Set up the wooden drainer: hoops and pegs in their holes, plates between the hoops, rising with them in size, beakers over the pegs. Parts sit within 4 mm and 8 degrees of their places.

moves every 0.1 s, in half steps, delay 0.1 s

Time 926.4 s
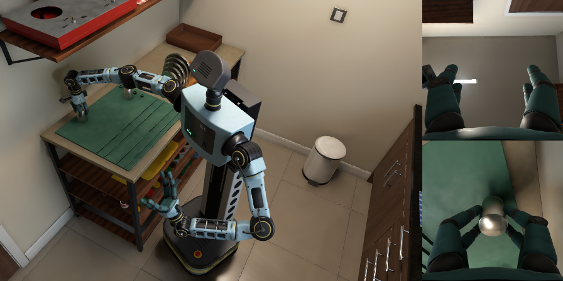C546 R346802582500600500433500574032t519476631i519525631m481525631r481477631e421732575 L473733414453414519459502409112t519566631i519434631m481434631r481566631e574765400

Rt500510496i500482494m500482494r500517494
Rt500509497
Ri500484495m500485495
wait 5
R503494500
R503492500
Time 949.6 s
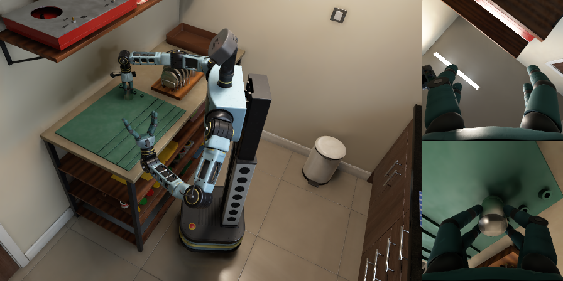C546 R400802639500600500467500594032t519477631i519525631m481524631r481477631e477740636 L444733503476414544410502456112t519566631i519434631m481434631r481566631e513765428

Rt499511497i500484495m500483495r500516495
hold
hold
Rm500484495
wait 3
R504496498
R504494498
R504486498
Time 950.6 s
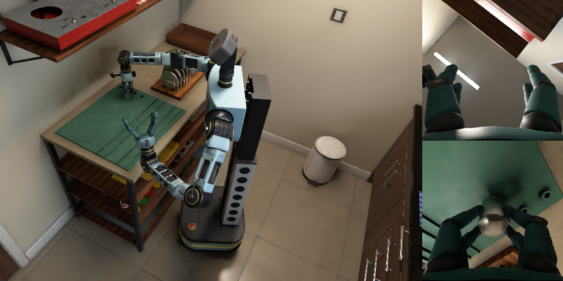C546 R400802639500600500467500594029t519479631i519523631m481523631r481478631e477740636 L444733503476414544410502456112t519566631i519434631m481434631r481566631e513765428

R502476500
R502460500
R502442500
R502420500
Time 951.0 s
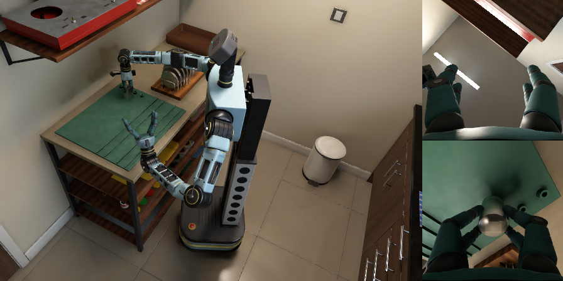C546 R400796639499600500467500594029t519479631i519523631m481523631r481478631e477738637 L444733503476414544410502456112t519566631i519434631m481434631r481566631e513765428

R504402500
R504396498
R504406498
R504430498
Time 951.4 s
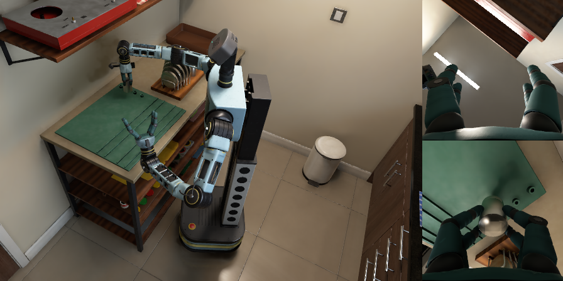C546 R400781639499600500467500594029t519479631i519523631m481523631r481478631e477733639 L444733503476414544410502456112t519566631i519434631m481434631r481566631e513765428

R504460500
R502482500
hold
hold
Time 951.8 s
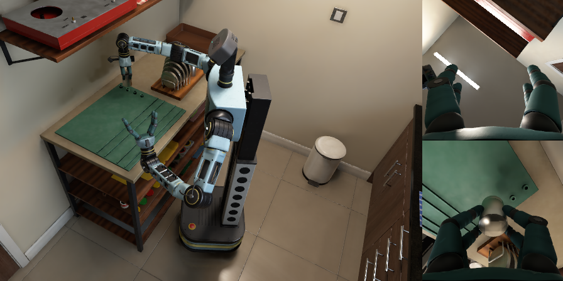C546 R400776639500600500467500594029t519479631i519523631m481523631r481478631e476731639 L444733503476414544410502456112t519566631i519434631m481434631r481566631e513765428

hold
R531496480500498500500
R562494463500494502500
R595492445498490504500
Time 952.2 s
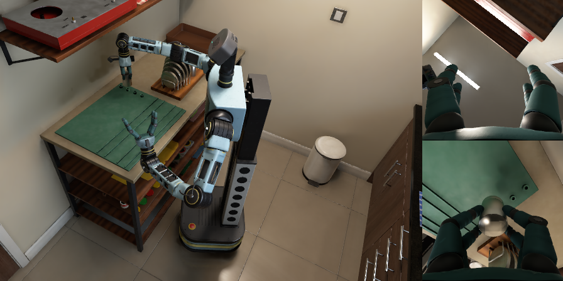C546 R403776637499600500466500594029t519479631i519523631m481523631r481478631e480732643 L444733503476414544410502456112t519566631i519434631m481434631r481566631e513765428

R617492434498486504500
R626492427498486504500
R630492425498484504500
R628492423496484502500
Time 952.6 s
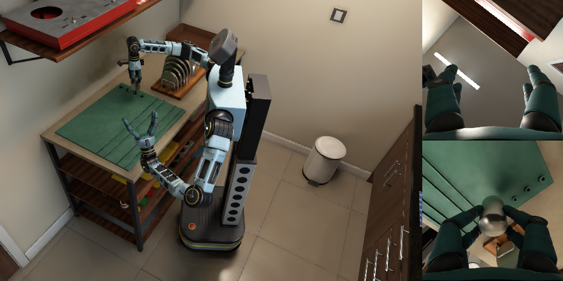C546 R419775627496600500459498591029t519479631i519523631m481523631r481478631e494733654 L445733503477414544410502456112t519566631i519434631m481434631r481566631e513765428

R628492423496484502500
R628492423496486502500
R628492423496486502500
R630492425496486502500
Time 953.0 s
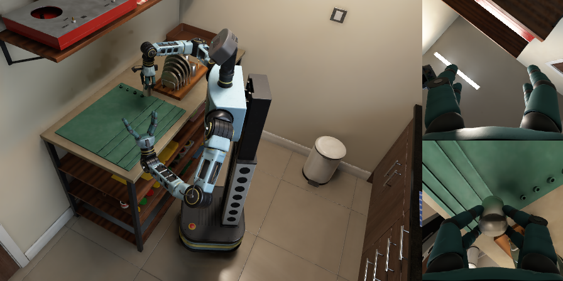C546 R442773613492600498451498587029t519479631i519523631m481523631r481478631e506730660 L444733503476414544410502456112t519566631i519434631m481434631r481566631e513766428

R626492423496484502500
R610494414496484502500
R587496401496482504500
R554498385496480504500
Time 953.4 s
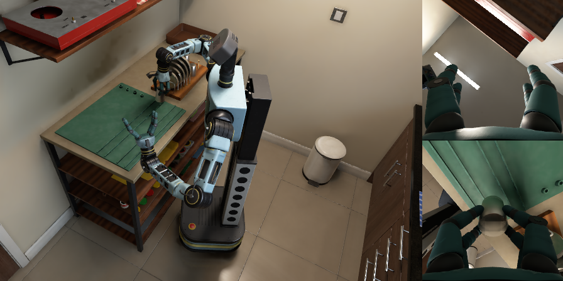C546 R458772601490599496444497583029t519479631i519523631m481523631r481478631e510728662 L445733503477414544410502456112t519566631i519434631m481434631r481566631e513766428

R525498373496478506500
R509498363496476506500
R501498358496476508500
R501498356496476508500e378536392
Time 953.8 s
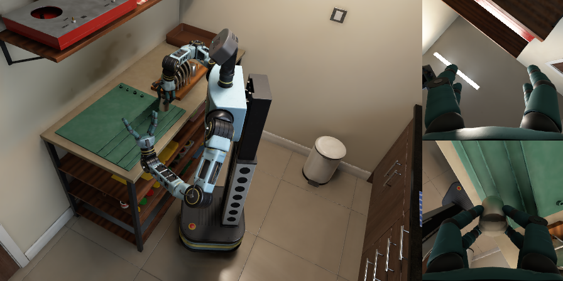C546 R462772577487599493433496574029t519479631i519523631m481523631r481478631e492738651 L444733503476414544410502456112t519566631i519434631m481434631r481566631e513766428

R501498362496478508500e392514393
R502498382496480508500e417502408
R503498408496484506500e440490427
R503498444e466490458
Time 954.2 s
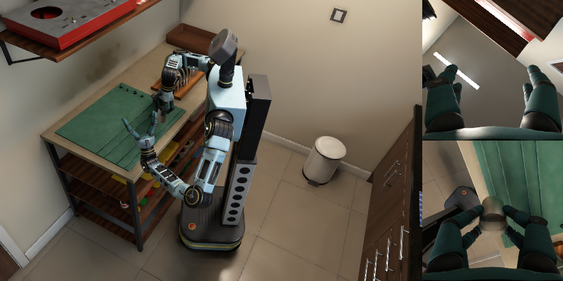C546 R461772557484598491425494566029t519479631i519523631m481523631r481478631e476740635 L444733503476413544410502456112t519566631i519434631m481434631r481566631e513765428

hold
hold
hold
hold
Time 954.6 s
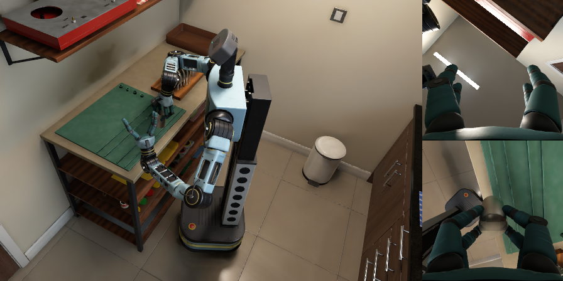C546 R461772553483598489424494565029t519479631i519523631m481523631r481478631e474739633 L444733503476414544410502456112t519566631i519434631m481434631r481566631e513765428

hold
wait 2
R500500502
hold
hold
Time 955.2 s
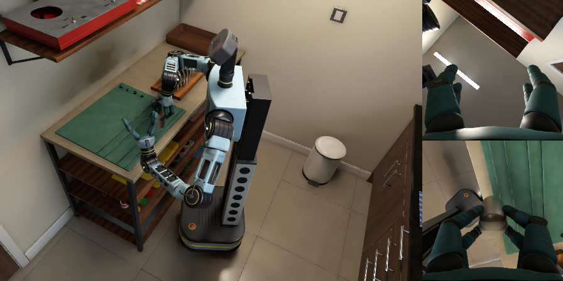C546 R461772553483598489424494565029t519479631i519523631m481523631r481478631e474739633 L444733503476414544410502456112t519566631i519434631m481434631r481566631e513765428

hold
B500499499
B499497493
B498492483
B497487470
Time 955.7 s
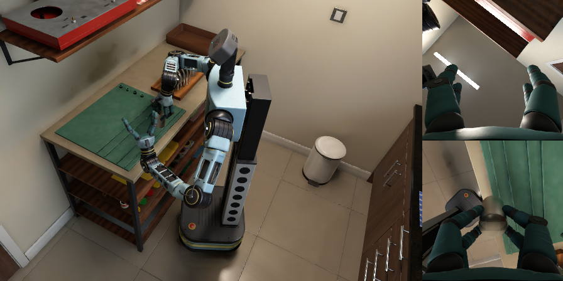C546 R461772555483598490425494566029t519479631i519523631m481523631r481478631e476739636 L444733505477413545410502457112t519566631i519434631m481434631r481566631e511765430

Rt500509497i499484494m499483494 B495482458
B493477447
B492474439
B491471433
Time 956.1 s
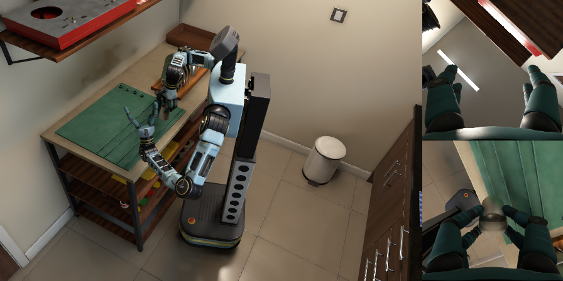C546 R469772579482598492437494577028t519478631i519523630m481523631r481478631e496739655 L443733533485414548404502473112t519566631i519434631m481434631r481566631e498766447

B491469428
B490468425
B490468424
B490468425
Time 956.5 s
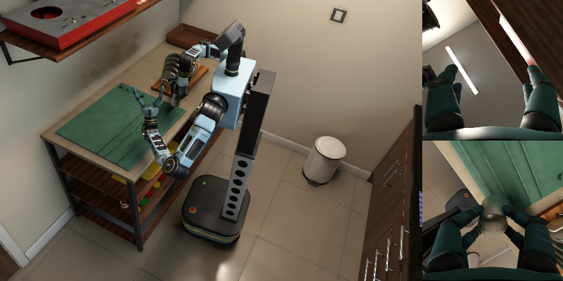C546 R482772606481598496453494588028t519478631i519523630m481522631r481478631e528739677 L448733565494414550400502492112t519566631i519434631m481434631r481566631e483765474

B491470429
B492473436
B493476444
B494480453
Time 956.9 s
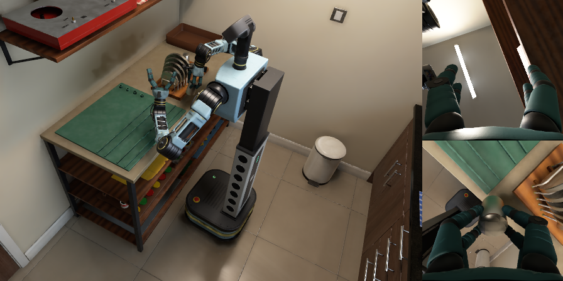C546 R503772631480598500472495596028t519478631i519523630m481522631r481478631e560739691 L461733598505414550401502513112t519566631i519434631m481434631r481566631e476766500

B495484464
B497490476
B499495488
hold
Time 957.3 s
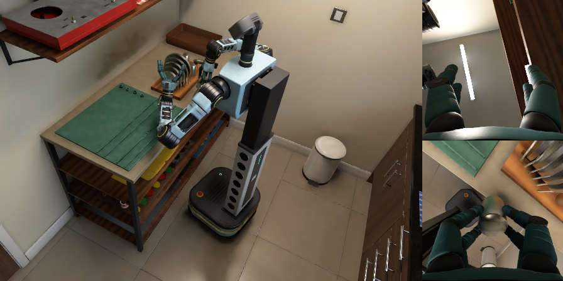C546 R514772641480598502482495598028t519478631i519523630m481522631r481478631e574739694 L470733612510414549403502523112t519566631i519434631m481434631r481566631e475766510

hold
hold
hold
hold
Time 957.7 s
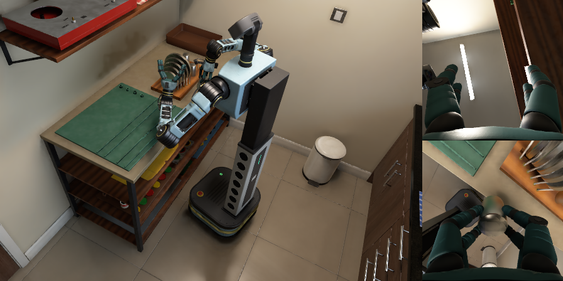C546 R513772640480598502482494598028t519478631i519523630m481522631r481478631e574739694 L469733612510413549403502523112t519566631i519434631m481434631r481566631e475765510

hold
hold
hold
R499494525499506499500
